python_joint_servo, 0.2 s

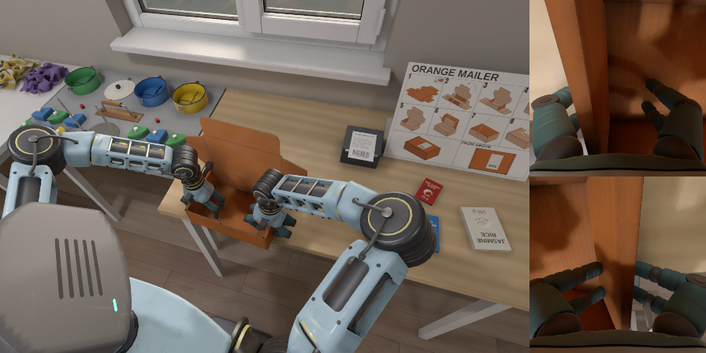R joints 114 31 -127 112 -77 57 -13, 415 -94 25, 1 7 -100, -10 -99 -7, 29, tips 19 -23 109, 19 23 109, -19 23 109, -19 -23 109. L joints 108 34 -123 107 -80 63 -28, 437 120 14, 0 -3 -100, -9 -100 3, 70, tips 19 44 129, 19 -43 129, -19 -43 129, -19 44 129. Torso joints 613. Base. Camera 59 -249 821, 54 23 -81, 30 -95 -7
right.servo_j([1.993, 0.535, -2.213, 1.959, -1.344, 1.000, -0.225])
right.gripper.move(0.029)
right.move_thumb(0.019, -0.023, 0.109)
right.move_index(0.019, 0.023, 0.109)
right.move_middle(-0.019, 0.023, 0.109)
right.move_ring(-0.019, -0.023, 0.109)
left.servo_j([1.889, 0.591, -2.148, 1.872, -1.403, 1.098, -0.495])
left.gripper.move(0.070)
left.move_thumb(0.019, 0.044, 0.129)
left.move_index(0.019, -0.043, 0.129)
left.move_middle(-0.019, -0.043, 0.129)
left.move_ring(-0.019, 0.044, 0.129)
torso.move(0.613)
base.move(0.000, 0.000, 0.000)

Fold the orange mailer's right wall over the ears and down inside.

right.servo_j([1.967, 0.488, -2.238, 1.935, -1.379, 1.003, -0.192])
right.gripper.move(0.030)
right.move_index(0.019, 0.023, 0.110)
right.move_middle(-0.019, 0.023, 0.110)
right.move_ring(-0.019, -0.022, 0.109)
left.servo_j([1.880, 0.560, -2.164, 1.863, -1.425, 1.100, -0.467])
left.gripper.move(0.069)
left.move_thumb(0.019, 0.042, 0.129)
left.move_index(0.019, -0.044, 0.129)
left.move_ring(-0.019, 0.048, 0.130)
torso.move(0.612)
